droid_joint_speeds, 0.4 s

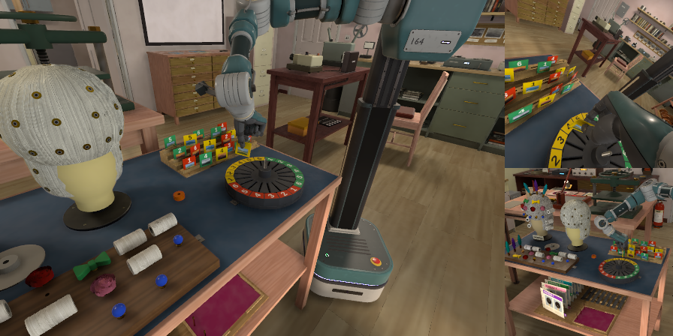R joints 61 79 -90 83 -82 102 23, 288 -496 118, -13 -8 -99, -94 32 9, 0, tips 15 40 124, 17 53 125, 6 45 63, -10 42 56, -22 42 51. Torso joints 740. Base. Camera 943 -396 414, -86 -9 -50, -13 99 4

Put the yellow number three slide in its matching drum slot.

[0.07, -0.22, -0.13, -0.27, 0.12, -0.08, 0.10, 1.00, 0.000, 0.000, 0.000, 0.000, 0.000, 0.000, 0.000, 0.000, 0.000, 0.000, 0.000, 0.000, 0.000, 0.000, 0.000, 0.001, 0.000, 0.000, 0.000]
